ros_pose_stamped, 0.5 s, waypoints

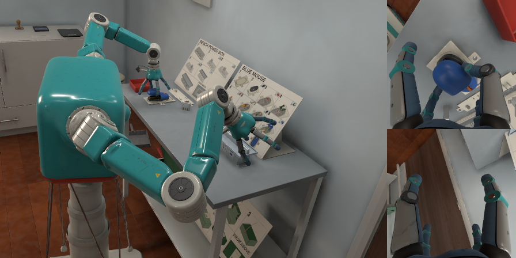R 522 -313 270, 77 -5 -64, 60 38 70, 126, tips 0 -73 123, 72 0 123, 0 72 123, -72 0 123. L 348 568 59, 6 2 -100, -24 97 1, 52, tips 0 32 123, 79 0 120, 0 -33 123, -84 0 118. Base. Camera 50 -1134 795, 26 84 -48, 96 -25 10
right_pose: {position: {x: 0.5219, y: -0.3126, z: 0.2702}, orientation: {x: 0.510, y: 0.747, z: 0.218, w: 0.366}}
right_gripper: {position: 0.1261}
right_thumb: {thumb_x: 0.0000, thumb_y: -0.0726, thumb_z: 0.1232}
right_index: {index_x: 0.0724, index_y: 0.0000, index_z: 0.1233}
right_middle: {middle_x: 0.0000, middle_y: 0.0724, middle_z: 0.1233}
right_ring: {ring_x: -0.0724, ring_y: 0.0000, ring_z: 0.1232}
left_pose: {position: {x: 0.3475, y: 0.5684, z: 0.0588}, orientation: {x: -0.122, y: 0.992, z: 0.008, w: 0.030}}
left_gripper: {position: 0.0516}
left_thumb: {thumb_x: 0.0000, thumb_y: 0.0323, thumb_z: 0.1230}
left_index: {index_x: 0.0792, index_y: 0.0000, index_z: 0.1197}
left_middle: {middle_x: 0.0000, middle_y: -0.0327, middle_z: 0.1231}
left_ring: {ring_x: -0.0839, ring_y: 0.0000, ring_z: 0.1180}
base: {forward: 0.0000, left: 0.0000, turn_left: 0.000}

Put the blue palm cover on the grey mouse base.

right_pose: {position: {x: 0.5219, y: -0.3126, z: 0.2701}, orientation: {x: 0.510, y: 0.748, z: 0.218, w: 0.365}}
right_thumb: {thumb_x: 0.0000, thumb_y: -0.0725, thumb_z: 0.1232}
right_index: {index_x: 0.0723, index_y: 0.0000, index_z: 0.1233}
right_ring: {ring_x: -0.0723, ring_y: 0.0000, ring_z: 0.1233}
left_pose: {position: {x: 0.3508, y: 0.5687, z: 0.0396}, orientation: {x: -0.122, y: 0.992, z: 0.009, w: 0.025}}
left_gripper: {position: 0.0366}
left_thumb: {thumb_x: 0.0000, thumb_y: 0.0259, thumb_z: 0.1221}
left_index: {index_x: 0.0788, index_y: 0.0000, index_z: 0.1199}
left_middle: {middle_x: 0.0000, middle_y: -0.0243, middle_z: 0.1207}
left_ring: {ring_x: -0.0845, ring_y: 0.0000, ring_z: 0.1175}
base: {forward: -0.0001, left: 0.0000, turn_left: 0.001}
